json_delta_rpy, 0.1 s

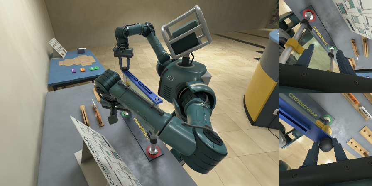R 359 -153 389, -2 1 -100, 96 -27 -2, 34. L 369 250 344, -14 -40 -90, 95 -31 -1, 56. Base. Camera 340 710 721, -7 -85 -52, -100 9 0

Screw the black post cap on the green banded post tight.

{"right": {"position": {"x": 0.0, "y": -0.8, "z": 10.9}, "grip": 0.51}, "left": {"position": {"x": 19.6, "y": 15.0, "z": 3.8}, "rotation": {"roll": -0.5, "pitch": 0.2, "yaw": 4.1}}}
